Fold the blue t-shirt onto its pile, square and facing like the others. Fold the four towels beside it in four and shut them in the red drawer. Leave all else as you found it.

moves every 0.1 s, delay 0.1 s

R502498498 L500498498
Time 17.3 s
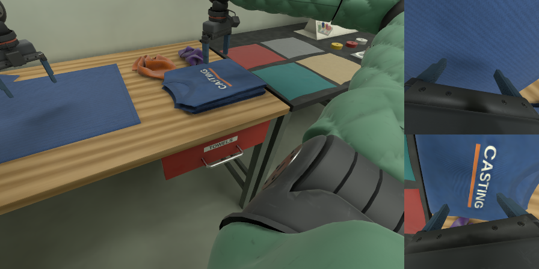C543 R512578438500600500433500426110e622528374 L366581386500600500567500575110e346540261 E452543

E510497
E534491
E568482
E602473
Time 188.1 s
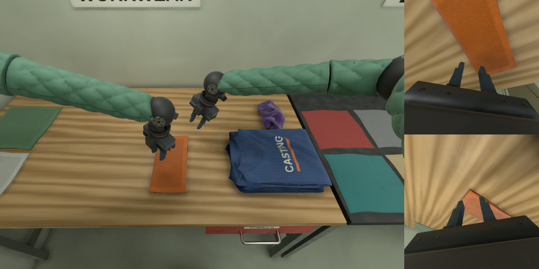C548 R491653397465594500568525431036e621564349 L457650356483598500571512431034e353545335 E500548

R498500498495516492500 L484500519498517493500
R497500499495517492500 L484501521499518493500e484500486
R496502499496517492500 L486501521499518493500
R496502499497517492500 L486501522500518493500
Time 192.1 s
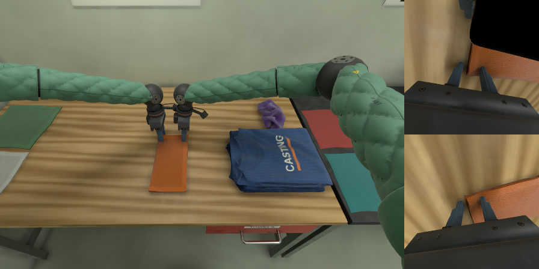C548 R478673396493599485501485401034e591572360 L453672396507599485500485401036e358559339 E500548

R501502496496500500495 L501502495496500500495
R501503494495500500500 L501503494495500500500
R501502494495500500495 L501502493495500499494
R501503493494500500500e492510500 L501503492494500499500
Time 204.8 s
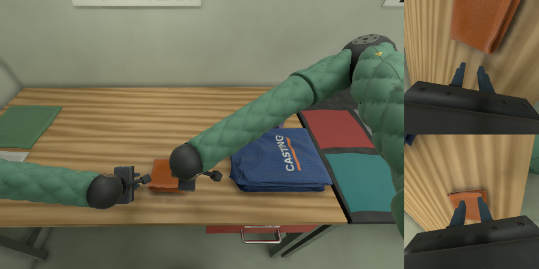C548 R487650334493595531499531405028e600559360 L438663338506583556503556417029e321571295 E500548

R526476525490502500500 L495481521483498500500
R526476527492504499504 L499478522484494499504
R526476529493506499500 L500475524485490499500
R526475532493508498500 L500472526485488499506
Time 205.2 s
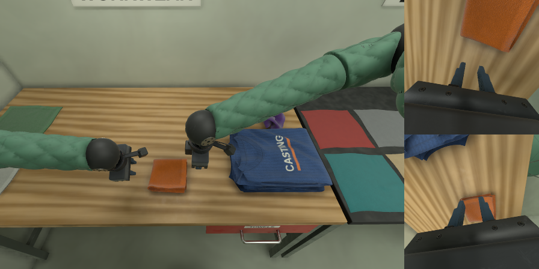C548 R497641344495598518496517402032e616548353 L436655347505593535508535407033e319560295 E500548

R527479533494508498500 L501472526487486499500e513479523
R528481536496508498504 L501472526488485499500
R529486535497506498500 L501476523490486499500
R529491533497504499500e518494488 L501481520492487499500
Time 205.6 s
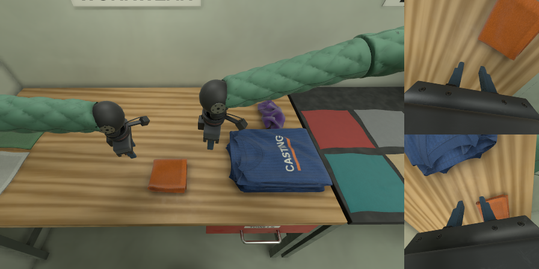C548 R508633359498599510485510402036e628541346 L435645358501598518527517405035e323552302 E500548

R529495532498502499500 L501485519495489500500
R529498531498501500500 L502488517496490500500
R530499531498500500500 L504489516497491499500
R531499532 L505489516497491499500
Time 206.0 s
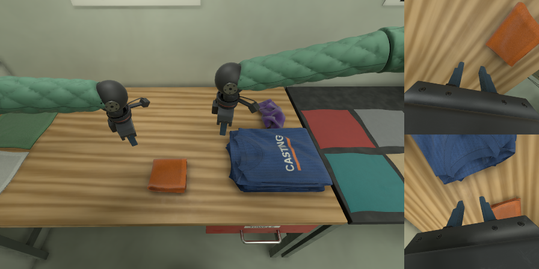C548 R519631372499600506483506402036e636539341 L436639366500599511542510410035e326548307 E500548

R532499532499499500500e511501492 L506489515497491499500e513495515
R532499532498499500503 L508489515497491499500
R532498532 L509490515498492500500
R531498532499499500500 L510491514498492500500
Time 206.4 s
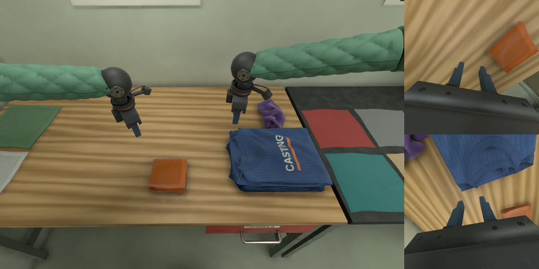C548 R532631386499600503484503401037e643539336 L438634373500600506553505415035e329546311 E500548

R532499532499499500500 L511491513498492500500
R533499532499499499500 L512491512498492500500
R534499532499498499500e503503498 L513492512498492500500
R534498531499497500500e500501500 L514493511498493499500
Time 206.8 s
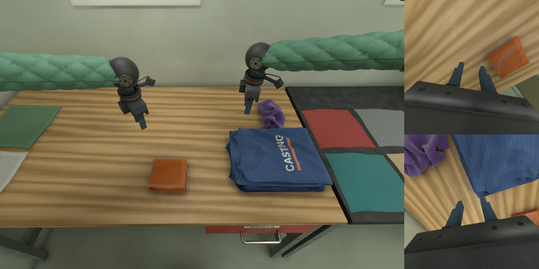C548 R545631399500600501486501401039e647540332 L442631378500600503562503422035e334545317 E500548

R534498532499497500500 L515493511499493500500
R534499532500497500500 L516494509499493500500
R534499532500496500500 L516494509499493500500
R535499532500495500500 L517495508499494500500e517499518
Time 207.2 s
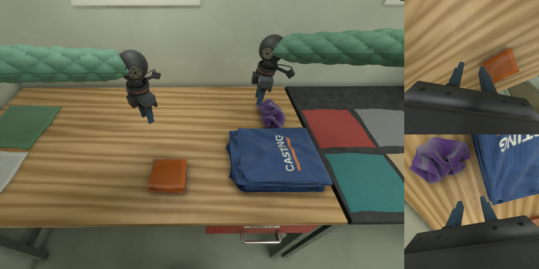C548 R559631413499600500490500400039e649541330 L448629383500600501570501429035e339544323 E500548

R535498531500495500500 L517496507500494500500e520499519
R534498530500495499500 L517497505500495500500e518500517
R529498525501495499500e492507508 L514498503500496500500
R519497517501496500500e491503509 L510497502500497500500
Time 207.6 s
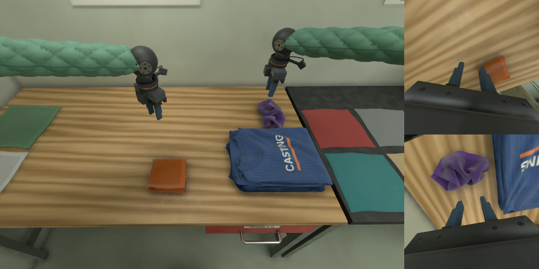C549 R573631426500600499498499400039e650542329 L455628386500600500576500434035e345542328 E500548

R510497508e492503508 L505498500
L501500498
R499498499
hold
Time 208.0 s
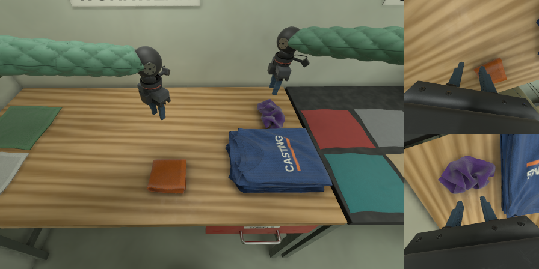C549 R577632429499600499500499400039e650543329 L457629386500600500577500436035e347543330 E500548

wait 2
R499498499 L499499499
R498498499 L498499499
hold
L499498498
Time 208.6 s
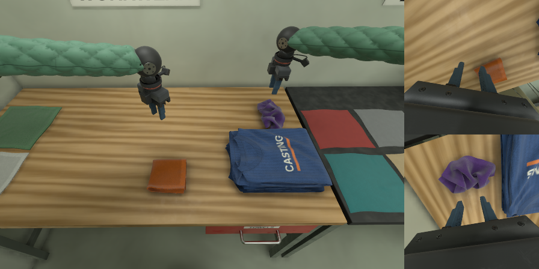C549 R577632429499600500500500400039e649543329 L457629386500600500577500436035e347543330 E500548

hold
hold
R502499502499503501500
R505500507497507502500
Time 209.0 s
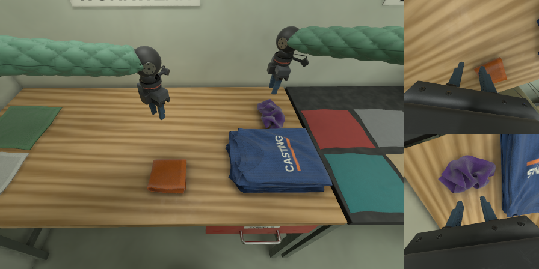C549 R577632429499600500500500400039e649543329 L457629386500600500577500436035e347543330 E500548

R508502512496512504500
R510505515495515504497
R511509516495516504500
R510510516495516503500
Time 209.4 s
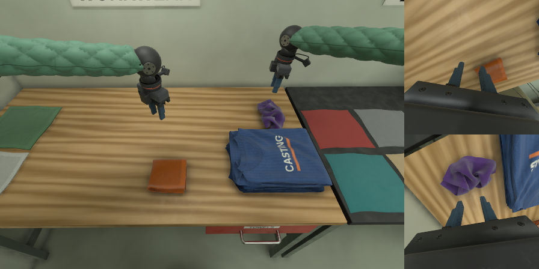C548 R580633434494600495485494401036e648546331 L457629386500600500577500436035e347543330 E500548

R511513515495517502500e481515516
R512515515496517502500e480514517
R511517514497516501500
R511519514497516500500
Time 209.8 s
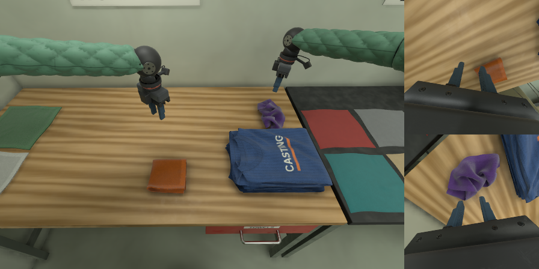C549 R584639441488599489463486408036e643550335 L457628386500600500577500436035e347543330 E500548

R511520514497516499500
R511524514497517498500
R511529513498517498500
R511534512499516498500e473524517
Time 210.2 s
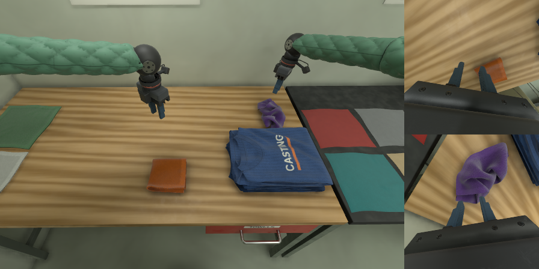C549 R589647447486598488443482420036e638555339 L457628386500600500577500436035e347542330 E500548

R509531509499513498500
R506521506499510498500
R502511501
hold
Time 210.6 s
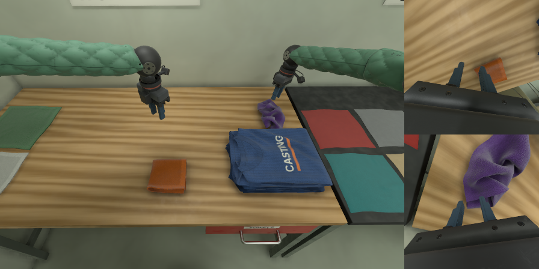C549 R593661451486598488428482433036e633562342 L457629386500600500577500436035e347543330 E500548

hold
hold
hold
hold
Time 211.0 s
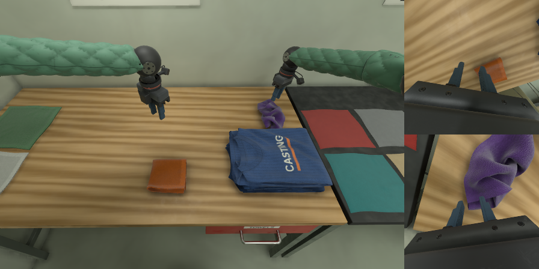C549 R593662452487598488427482434036e633563342 L457629386500600500577500436035e347543330 E500548

R500501499500502500500
R500504499501503499497
R500507499501505499500
R499508498501505499500
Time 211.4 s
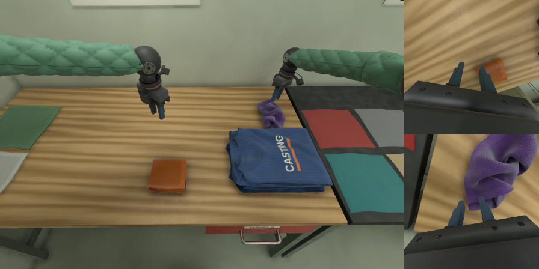C549 R593663452487599489425483436033e633563342 L457629386500600500577500436035e347543330 E500548

R499509498501504499500
R500509499501503499500
R500509499
R500508499
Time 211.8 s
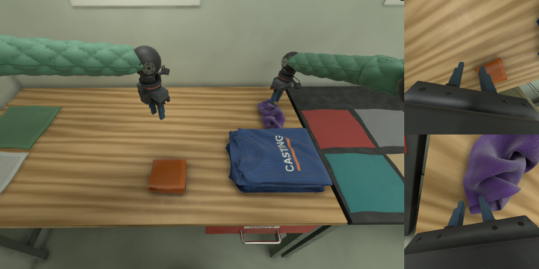C549 R593668452487599491422484440033e632565342 L457629386500600500577500436035e347543330 E500548

R499506499
R500504499
hold
hold
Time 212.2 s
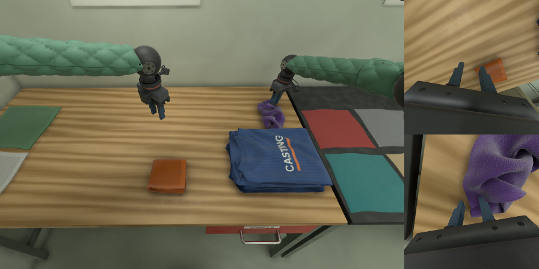C549 R593671452487599491422484440033e632568342 L457629386500600500577500436035e347543330 E500548

hold
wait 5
R499498498499500501496
R498498497498500502491
R497498497498500503500
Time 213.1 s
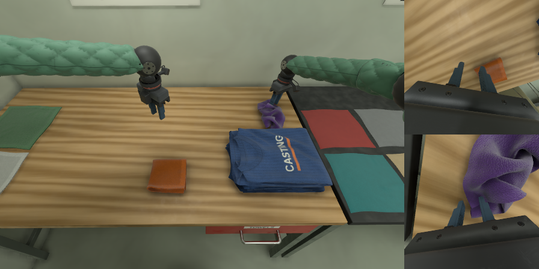C549 R593671452486599490422483440026e631568342 L457629386500600500577500436035e347543330 E500548

R497498497498500503495
R497497497497500504500
R497497497497500505495
R497498497496500506500
